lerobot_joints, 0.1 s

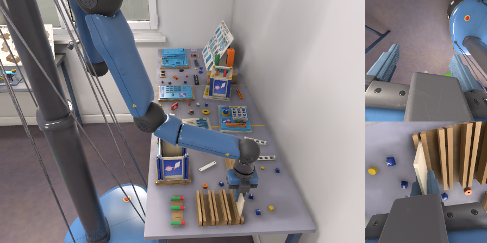R joints 38 10 73 0 -83 74, 403 -464 66, 0 0 -100, -93 38 0, 7. L joints 90 -8 121 0 -113 -90, 80 509 219, 0 0 -100, 0 -100 0, 94. Torso joints 840. Base. Camera -22 -918 846, 33 73 -60, 91 -41 0
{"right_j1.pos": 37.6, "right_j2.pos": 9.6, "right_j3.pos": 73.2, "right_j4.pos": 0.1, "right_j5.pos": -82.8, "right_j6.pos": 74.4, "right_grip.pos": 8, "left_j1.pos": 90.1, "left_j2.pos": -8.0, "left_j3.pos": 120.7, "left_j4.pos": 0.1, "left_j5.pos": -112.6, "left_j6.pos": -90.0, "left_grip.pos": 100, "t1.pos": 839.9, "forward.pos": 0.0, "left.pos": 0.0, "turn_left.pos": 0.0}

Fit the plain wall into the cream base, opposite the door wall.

{"right_j1.pos": 37.6, "right_j2.pos": 9.1, "right_j3.pos": 76.0, "right_j4.pos": 0.1, "right_j5.pos": -85.1, "right_j6.pos": 74.5, "right_grip.pos": 0, "left_j1.pos": 90.1, "left_j2.pos": -8.0, "left_j3.pos": 120.7, "left_j4.pos": 0.1, "left_j5.pos": -112.6, "left_j6.pos": -90.1, "left_grip.pos": 100, "t1.pos": 840.0, "forward.pos": 0.0, "left.pos": 0.1, "turn_left.pos": 0.0}
